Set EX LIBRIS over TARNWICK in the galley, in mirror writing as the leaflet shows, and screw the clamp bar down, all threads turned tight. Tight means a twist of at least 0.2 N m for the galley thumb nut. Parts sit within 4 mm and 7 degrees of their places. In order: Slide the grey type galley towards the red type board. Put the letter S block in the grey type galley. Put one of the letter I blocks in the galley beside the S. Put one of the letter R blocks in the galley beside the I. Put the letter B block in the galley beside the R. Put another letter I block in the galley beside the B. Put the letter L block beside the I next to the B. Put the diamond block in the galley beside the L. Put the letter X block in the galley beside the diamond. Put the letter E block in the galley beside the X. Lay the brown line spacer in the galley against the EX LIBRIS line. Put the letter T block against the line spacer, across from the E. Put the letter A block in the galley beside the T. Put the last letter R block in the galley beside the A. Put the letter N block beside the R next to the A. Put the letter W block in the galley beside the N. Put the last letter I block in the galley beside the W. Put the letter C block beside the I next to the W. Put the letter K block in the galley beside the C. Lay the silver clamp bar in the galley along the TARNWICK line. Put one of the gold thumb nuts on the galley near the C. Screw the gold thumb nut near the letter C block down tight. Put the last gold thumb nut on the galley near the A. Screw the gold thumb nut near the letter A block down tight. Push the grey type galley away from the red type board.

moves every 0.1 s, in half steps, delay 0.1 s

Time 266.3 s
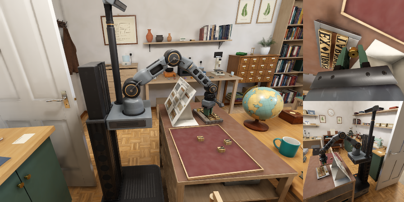C522 R598627485500600500422500438026e532525480

R499514516
R501514506
R500510502
hold
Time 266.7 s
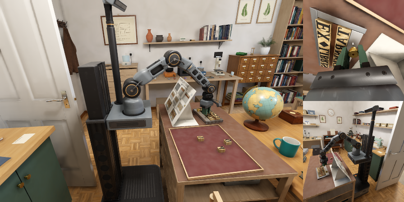C522 R598630490500600500422500438026e532526482

hold
R500500498
hold
hold
R500504500
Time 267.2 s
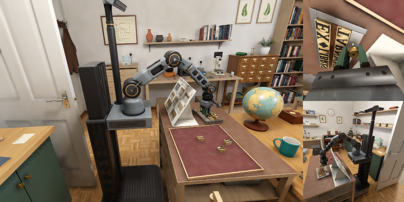C522 R598630490500600500422500438026e533527482

R500510500
R502512500
R502510500
R500508500
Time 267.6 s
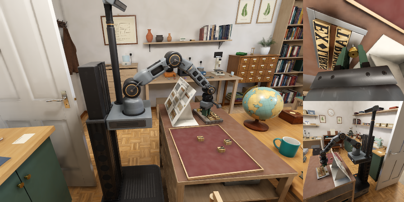C522 R598632490500600500422500438026e533528482

R500510500
R500510500
R500510500
R500508500
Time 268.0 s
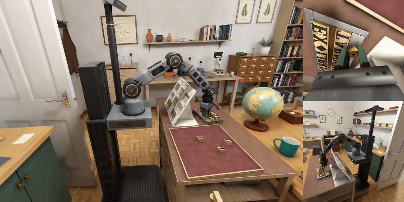C522 R598634490500600500422500438026e534529482

R500506500
hold
hold
R500500500500522500500
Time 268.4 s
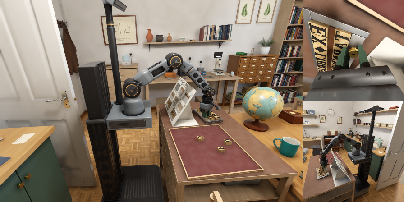C522 R598636491500600500422500438026e535530482

R500500500500548500500
R500500500500572500500
R500500500500592500500
R500500500502598500500
